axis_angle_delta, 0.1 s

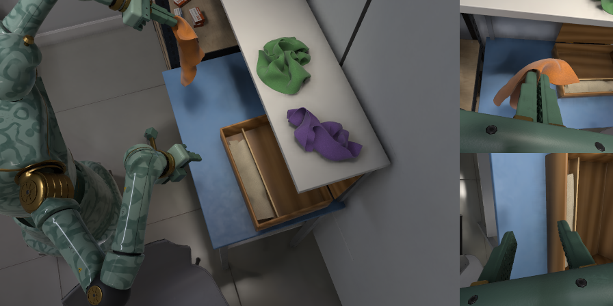R 503 -311 173, 51 11 -85, 85 8 52, 50. L 606 -23 400, 72 -27 -64, -35 -94 0, 3. Base. Camera 434 -704 1144, 18 35 -92, 90 -44 0

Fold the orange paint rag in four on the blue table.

right position: 0.6 0.4 1.2; rotation: 0.10 -0.40 0.91 9.1
left position: -0.1 -0.5 -0.9; rotation: -0.11 -0.04 -0.99 0.1; gripper: 0.1
base: 0.0 0.0 0.0
